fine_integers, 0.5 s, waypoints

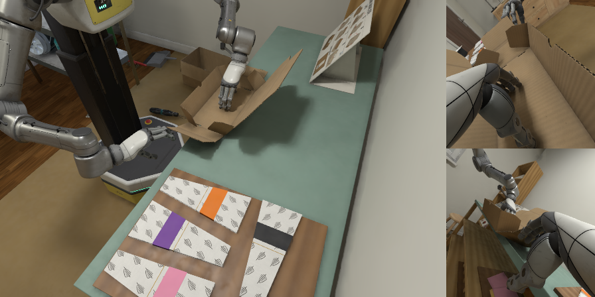R 485 -301 822, 33 58 -74, 35 65 67, 79, tips 11 4 134, 25 98 135, 5 99 135, -12 99 131. L 581 40 816, 1 -2 -100, -6 100 -2, 99, tips 9 7 134, 25 -108 135, 5 -109 134, -11 -109 131. Base. Camera 947 -753 1525, -28 58 -76, 90 44 0
48496,-30117,82226,6828,26878,10292,7896,1088,353,13390,2493,9830,13548,542,9909,13549,-1154,9945,13105,58096,4034,81638,-867,31272,-270,9938,921,681,13376,2503,-10833,13505,470,-10921,13429,-1122,-10907,13101,0,0,0

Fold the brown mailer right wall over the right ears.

50747,-26475,87406,4421,27953,10751,7859,1080,403,13388,2496,9895,13548,606,10002,13532,-1154,9745,13105,57843,4383,80518,-731,31430,-15,9702,926,348,13376,2502,-10777,13544,640,-10787,13541,-1124,-10909,13097,-3,5,-9
